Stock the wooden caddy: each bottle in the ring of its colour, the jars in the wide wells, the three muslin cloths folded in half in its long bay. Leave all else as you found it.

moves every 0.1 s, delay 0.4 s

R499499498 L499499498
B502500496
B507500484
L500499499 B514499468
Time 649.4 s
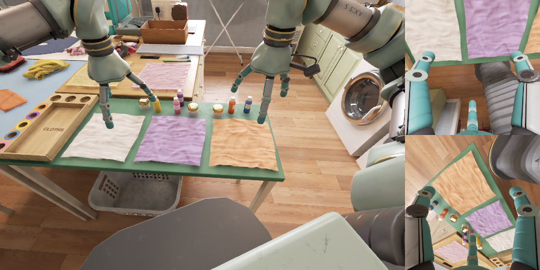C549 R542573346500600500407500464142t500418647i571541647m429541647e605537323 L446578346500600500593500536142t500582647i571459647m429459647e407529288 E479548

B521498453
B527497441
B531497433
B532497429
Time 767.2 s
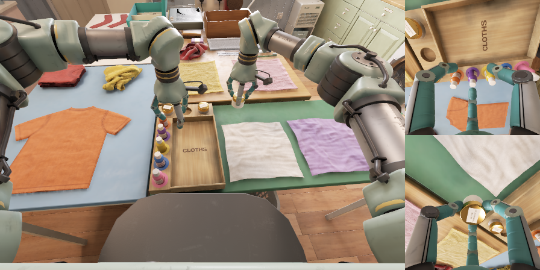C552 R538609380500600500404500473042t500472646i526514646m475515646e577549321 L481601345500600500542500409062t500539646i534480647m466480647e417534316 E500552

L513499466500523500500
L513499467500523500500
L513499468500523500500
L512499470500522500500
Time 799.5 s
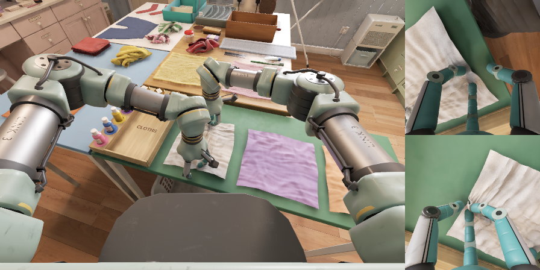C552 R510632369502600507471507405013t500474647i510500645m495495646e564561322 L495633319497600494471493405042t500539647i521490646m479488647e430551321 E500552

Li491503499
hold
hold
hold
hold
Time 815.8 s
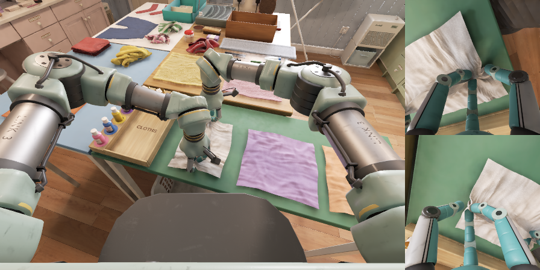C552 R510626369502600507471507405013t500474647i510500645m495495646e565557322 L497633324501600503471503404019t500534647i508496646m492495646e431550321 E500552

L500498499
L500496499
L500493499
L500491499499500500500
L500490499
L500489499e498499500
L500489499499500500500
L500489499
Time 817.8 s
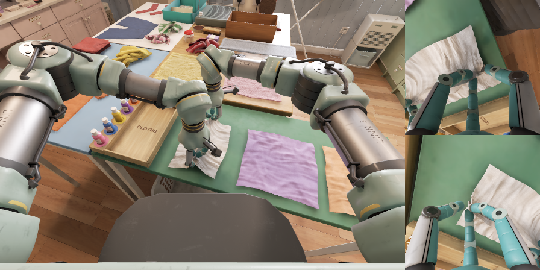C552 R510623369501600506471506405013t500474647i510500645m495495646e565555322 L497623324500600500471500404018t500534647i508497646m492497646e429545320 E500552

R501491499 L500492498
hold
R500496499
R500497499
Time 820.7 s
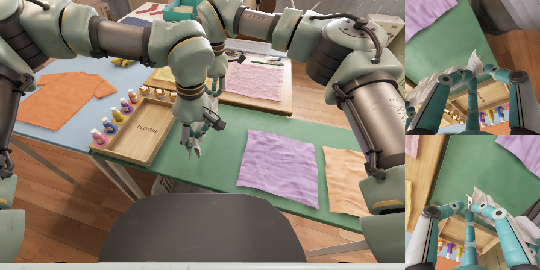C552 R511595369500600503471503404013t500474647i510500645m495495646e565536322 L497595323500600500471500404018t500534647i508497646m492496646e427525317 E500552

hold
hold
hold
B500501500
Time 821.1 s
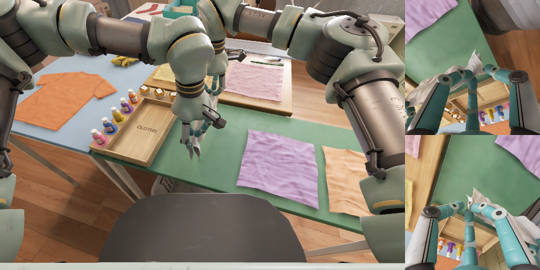C552 R511594369501600503471503404013t500474647i510500645m495495646e564535322 L497594323500600500471500404018t500534647i508496646m492496646e427524317 E500552

B501502500
B501504500
B502505500
B502506500
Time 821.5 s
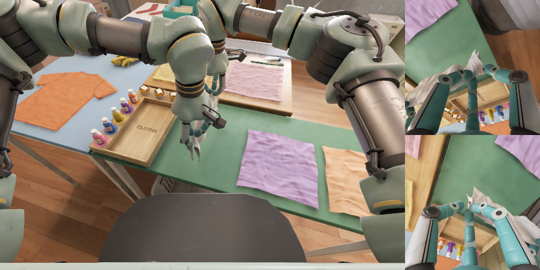C552 R511594369501600503471503404013t500474647i510500645m495495646e564535322 L497594323500600500471500404018t500534647i508496646m492496646e427524317 E500552

B502507500
B502508500
B503509500
B503510500
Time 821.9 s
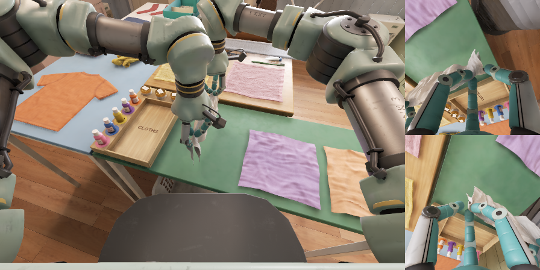C552 R511594370500600503471503404013t500474647i510500645m495495646e565535322 L497594323500600500471500404018t500534647i508496646m492496646e427524316 E500552

B503510500
B503510500
B503510500
B503510500
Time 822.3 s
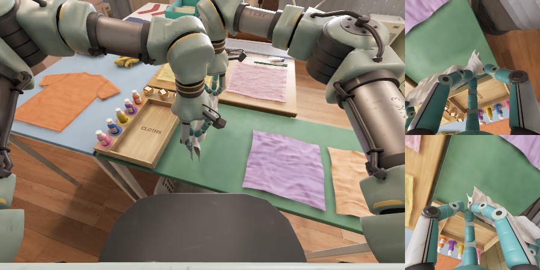C552 R511594369500600503471503404013t500474647i510500645m495495646e565535322 L496594323500600500471500404018t500534647i508496646m492496646e428524317 E500552

B503509500
B503508500
B503507500
B502507500
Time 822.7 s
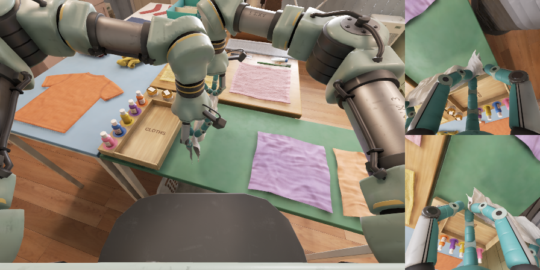C552 R511594369501600503471503404013t500474647i510500645m495495646e565535321 L497594323500600500471500404018t500534647i508496646m492496646e428524316 E500552

B501506500
B501504500
hold
hold
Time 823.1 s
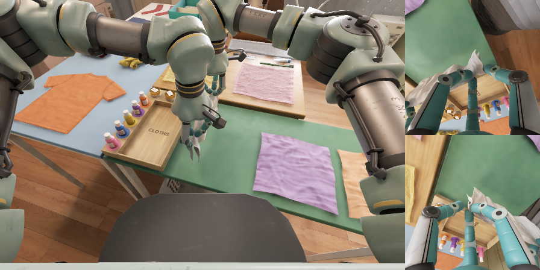C552 R511594369501600503471503404013t500474647i510500645m495495646e565535322 L497594323501600500471500404018t500534647i508496646m492496646e428524316 E500552

B500501500
B501502499
B501504499
L499499499 B502505500
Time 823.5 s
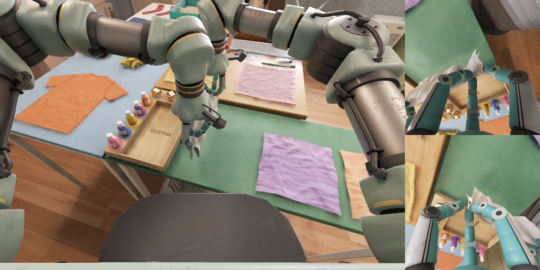C552 R511594369501600503471503404013t500474647i510500645m495495646e565535322 L497594323501600500471500404018t500534647i508496646m492496646e428524317 E500552

B502507501
B502507500
B502508500
B503509500
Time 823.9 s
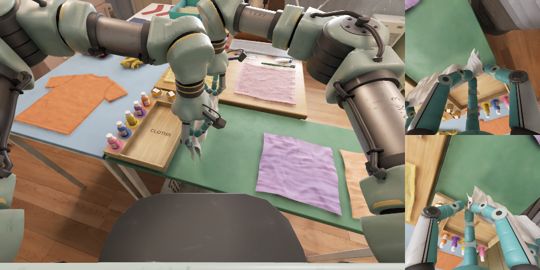C552 R511594369500600503471503404013t500474647i510500645m495495646e564535322 L496594323500600500471500404018t500534647i508496646m492496646e427524316 E500552

B503510500
B503510500
B503510500
B503510500
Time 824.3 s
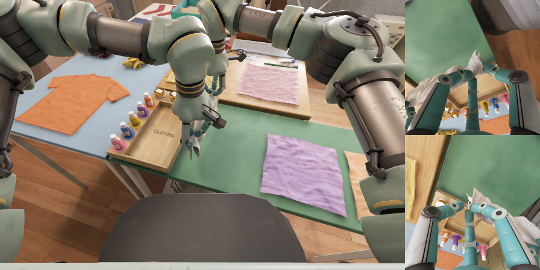C552 R511594369500600503471503404013t500474647i510500645m495495646e565535322 L497594323500600500471500404018t500534647i508496646m492496646e428524316 E500552

B503510500
B503509500
B503508500
B502507500
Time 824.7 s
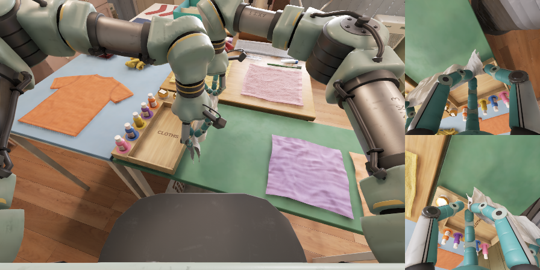C552 R511594369501600503471503404013t500474647i510500645m495495646e565535322 L497594323500600500471500404018t500534647i508496646m492496646e428524316 E500552

B502506500
B502505499
hold
B500502500
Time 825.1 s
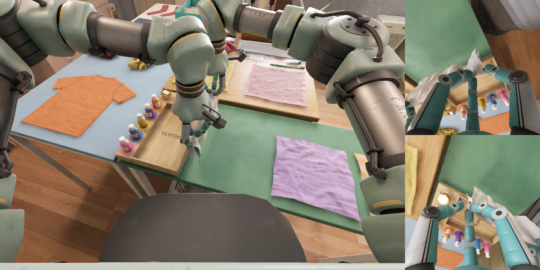C552 R511594369501600503471503404013t500474647i510500645m495495646e565535322 L497594323501600500471500404018t500534647i508496646m492496646e428524316 E500552

hold
B500501500
B501502500
B502504500
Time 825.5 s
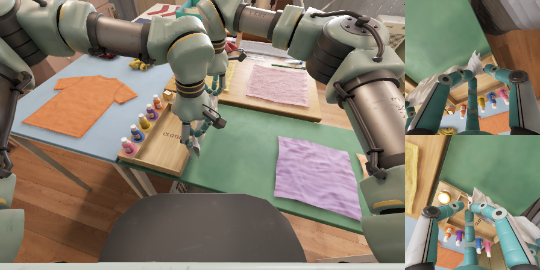C552 R511594369501600503471503404013t500474647i510500645m495495646e565535322 L497594323501600500471500404018t500534647i508496646m492496646e428524316 E500552

B502506500
B502507500
B502508500
B503508500
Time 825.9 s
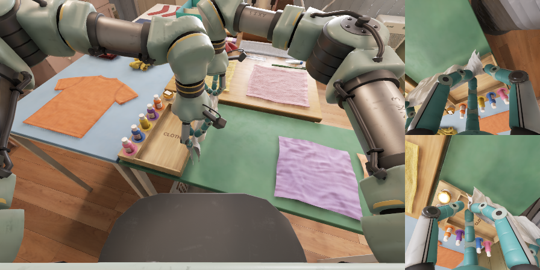C552 R511593370500600503471503404013t500474647i510500645m495495646e564535322 L496593323500600500471500404018t500534647i508496646m492496646e427524317 E500552

B503509500
B503510500
B503510500
B503510500
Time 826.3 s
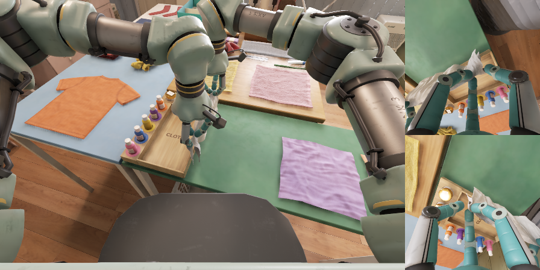C552 R511594369501600503471503404013t500474647i510500645m495495646e565535322 L497594323500600500471500404018t500534647i508496646m492496646e428524316 E500552

B503510500
B503510500
B503509500
B502508500
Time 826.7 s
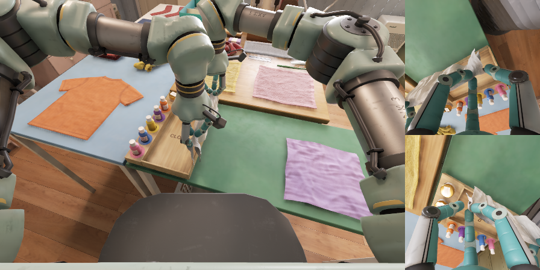C552 R511594369501600503471503404013t500474647i510500645m495495646e565535321 L497594323500600500471500404018t500534647i508496646m492496646e428524316 E500552

B502507500
B502506500
B502504500
B501503500
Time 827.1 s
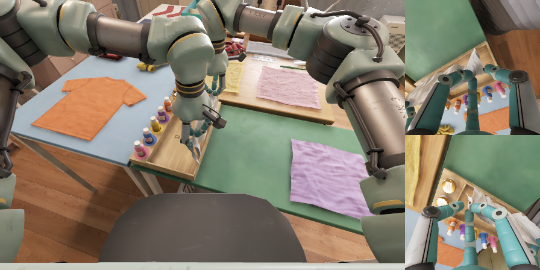C552 R511594369501600503471503404013t500474647i510500645m495495646e565535322 L497594323501600500471500404018t500534647i508496646m492496646e428524316 E500552

hold
hold
B500501500
B501503500
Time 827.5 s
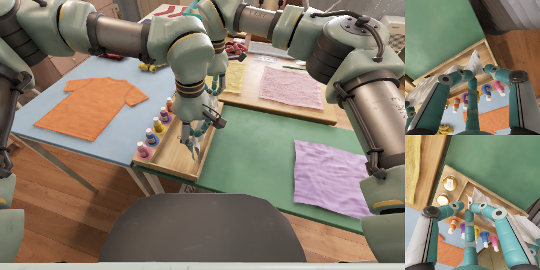C552 R511594369501600503471503404013t500474647i510500645m495495646e565535322 L497594323501600500471500404018t500534647i508496646m492496646e428524316 E500552

B501504499
B502505499
R499499499 B502507500
B503508500
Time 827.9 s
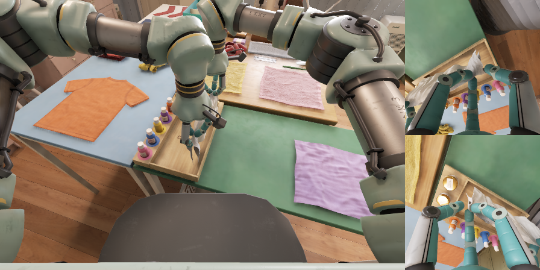C552 R511594369500600503471503404013t500474647i510500645m495495646e564535322 L496594323500600500471500404018t500534647i508496646m492496646e427524317 E500552

B503509500
B503509500
B503510500
B503510500
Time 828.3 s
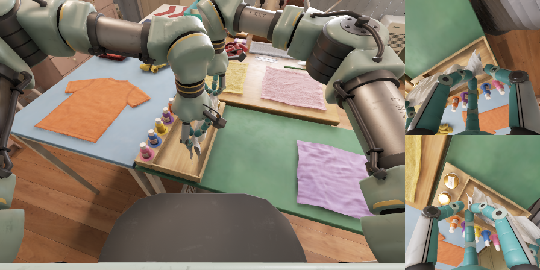C552 R511594369500600503471503404013t500474647i510500645m495495646e565535322 L496594323500600500471500404018t500534647i508496646m492496646e428524316 E500552

B503510500
B503509500
B503509500
B503509500
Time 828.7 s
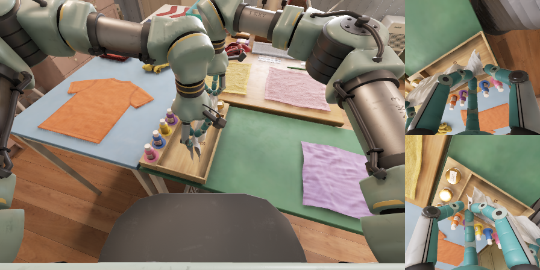C552 R511594369500600503471503404013t500474647i510500645m495495646e565535322 L497594323500600500471500404018t500534647i508496646m492496646e428524316 E500552

B502509500
B502508500
B502506500
B502505500
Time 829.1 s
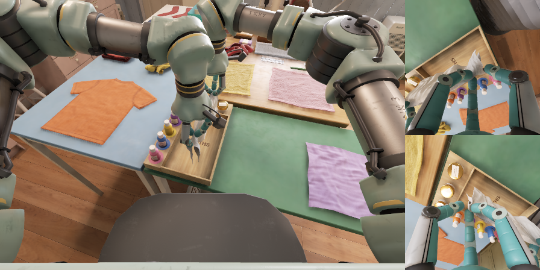C552 R511594369501600503471503404013t500474647i510500645m495495646e565535322 L497594323500600500471500404018t500534647i508496646m492496646e428524316 E500552

B501503500
B501502500
hold
B500502500
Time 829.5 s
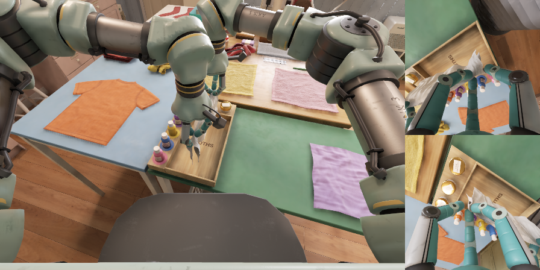C552 R511594369501600503471503404013t500474647i510500645m495495646e565535322 L497594323501600500471500404018t500534647i508496646m492496646e428524317 E500552

B500503500
B501505500
B502507500
B503508500
